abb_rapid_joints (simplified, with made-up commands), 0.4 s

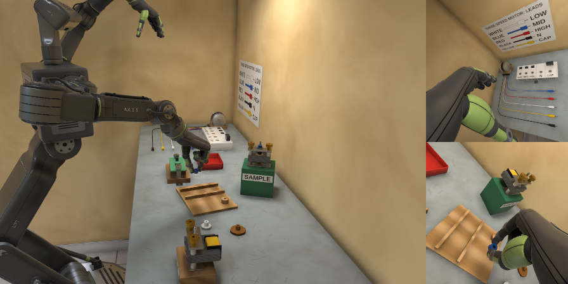R joints 74 122 -85 128 77 -41 24, 297 -490 128, 4 1 -100, 99 -16 4, 2, tips 15 35 125, 16 58 126, 7 44 65, -10 41 59, -22 41 53. L joints 143 19 -89 80 102 -103 68, 422 56 515, 0 0 -100, -99 -14 0, 96, tips 15 12 123, 21 -106 124, 4 -106 125, -13 -107 122, -28 -104 102. Torso joints 426. Base. Camera -220 -1282 530, 56 76 -32, 81 -59 2
T_ROB_R: MoveAbsJ [74.1,121.6,-84.5,127.8,77.3,-41.2,23.6], v10, fine, tool0;
T_ROB_R: g_MoveTo 1.5;
T_ROB_R: Set_thumb [15.2,34.8,124.8];
T_ROB_R: Set_index [15.7,58.4,125.9];
T_ROB_R: Set_middle [6.8,44.2,65.0];
T_ROB_R: Set_ring [-10.3,41.4,58.6];
T_ROB_R: Set_little [-21.7,41.1,52.9];
T_ROB_L: MoveAbsJ [143.3,19.2,-89.5,79.9,102.2,-102.8,68.1], v10, fine, tool0;
T_ROB_L: g_MoveTo 96.0;
T_ROB_L: Set_thumb [15.1,12.0,123.1];
T_ROB_L: Set_index [21.1,-105.7,124.2];
T_ROB_L: Set_middle [4.0,-106.2,125.3];
T_ROB_L: Set_ring [-12.5,-106.9,121.5];
T_ROB_L: Set_little [-28.1,-104.4,102.2];
Set_torso [426.2];
Set_base [0.0,0.0,0.0];

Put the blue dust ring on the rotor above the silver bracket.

T_ROB_R: MoveAbsJ [80.0,132.4,-87.6,114.1,104.0,-44.6,-15.1], v300, fine, tool0;
T_ROB_R: g_MoveTo 0.0;
T_ROB_R: Set_thumb [15.9,42.9,122.6];
T_ROB_R: Set_index [17.6,50.8,123.4];
T_ROB_R: Set_middle [6.7,44.2,64.8];
T_ROB_R: Set_ring [-10.5,41.6,58.5];
T_ROB_R: Set_little [-20.9,40.3,53.5];
T_ROB_L: MoveAbsJ [143.3,19.2,-89.5,80.0,102.2,-102.8,68.2], v10, fine, tool0;
Set_base [0.1,0.1,0.0];
